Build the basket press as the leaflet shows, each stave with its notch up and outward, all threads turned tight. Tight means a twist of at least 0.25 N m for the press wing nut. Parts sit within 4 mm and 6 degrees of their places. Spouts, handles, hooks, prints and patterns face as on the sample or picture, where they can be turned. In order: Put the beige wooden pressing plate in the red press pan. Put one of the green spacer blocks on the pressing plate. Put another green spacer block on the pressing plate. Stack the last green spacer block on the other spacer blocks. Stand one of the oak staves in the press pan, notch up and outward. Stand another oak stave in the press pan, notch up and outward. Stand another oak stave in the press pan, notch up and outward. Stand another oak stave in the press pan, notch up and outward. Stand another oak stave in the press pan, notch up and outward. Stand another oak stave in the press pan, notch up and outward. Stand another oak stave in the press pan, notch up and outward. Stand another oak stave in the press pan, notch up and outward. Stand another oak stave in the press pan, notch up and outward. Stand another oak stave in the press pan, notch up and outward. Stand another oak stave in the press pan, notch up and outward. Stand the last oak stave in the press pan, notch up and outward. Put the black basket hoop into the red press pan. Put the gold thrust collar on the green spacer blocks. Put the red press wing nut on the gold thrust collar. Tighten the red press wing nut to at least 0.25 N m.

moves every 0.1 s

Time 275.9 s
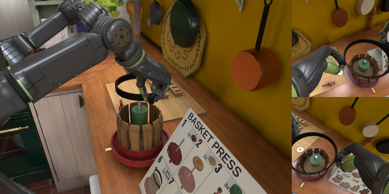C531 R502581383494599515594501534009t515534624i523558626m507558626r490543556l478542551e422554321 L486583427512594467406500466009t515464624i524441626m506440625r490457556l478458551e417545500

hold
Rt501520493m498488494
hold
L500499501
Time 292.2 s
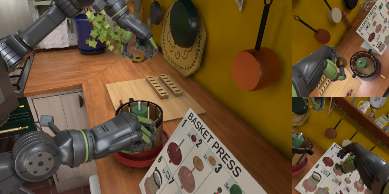C531 R496589346555576534565436540023t515528625i524565626m506566626r490540566l478539559e392577276 L492564413497600501401497514021t517478607i517429608m506455563r490458556l478459551e424533477

L498499471e506497474
L499534479e510509489
L500555489e512517501
L500560497e511520507
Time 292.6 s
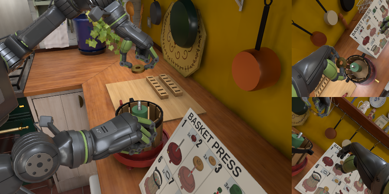C531 R496589346555576534565435540023t515528625i524565626m506566626r490540566l478539559e392577276 L492570403497600501401497514021t517478607i517429608m506455563r490458556l478459551e428534472

L499557501e510520507
L498544501e509516504
L497531501e506511502
L498518500
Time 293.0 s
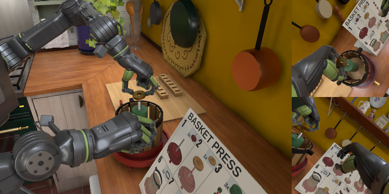C531 R496589346555576534565435540023t515528625i524565626m506566626r490540566l478539559e392577276 L492594403497600501401497514021t517478607i517429608m506455563r490458556l478459551e431541474

hold
L499500501
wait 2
L499498501
hold
L499498502
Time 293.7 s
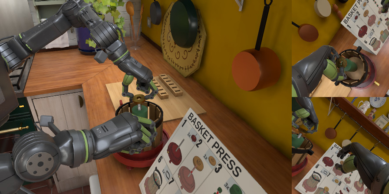C531 R496589346555576534565436540023t515528625i524565626m506566626r490540566l478539559e392577276 L492596403498600501401497514021t517478607i517429608m506455563r490458556l478459551e431542474

hold
hold
hold
L500499502497500503500
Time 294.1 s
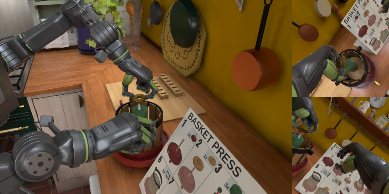C531 R496589346555576534565436540023t515528625i524565626m506566626r490540566l478539559e392577276 L492596403498600501401497514021t517478607i517429608m506455563r490458556l478459551e431542474

L501499503491500507500
L501501504490500508500
L500503504
L499505502
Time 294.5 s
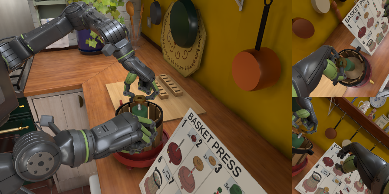C531 R496589346555576534565436540023t515528625i524565626m506566626r490540566l478539559e392577276 L493597404489599490402491515021t517478607i517429608m506455563r490458556l478459551e432545478

L498504500
L498504500
L499505501
L499505501
